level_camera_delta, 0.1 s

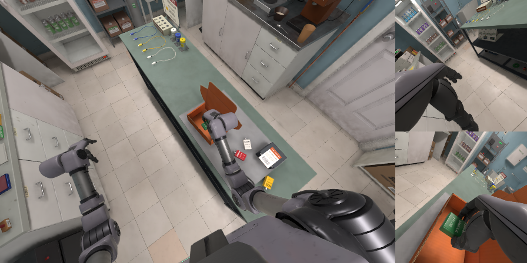R 65 730 335, 0 100 1, -56 -1 83, 39, tips 15 18 124, 23 73 125, 5 73 125, -12 43 56, -28 40 51. L -566 712 161, 0 100 0, 41 0 -91, 96, tips 15 12 123, 26 -105 124, 5 -106 125, -16 -106 122, -40 -102 103. Base. Camera 869, 0 93 36, 100 0 0

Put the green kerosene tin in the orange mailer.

R518505507500511500485t502520496i499490498m500491498r500500500l500500500 L500500500 B500500500
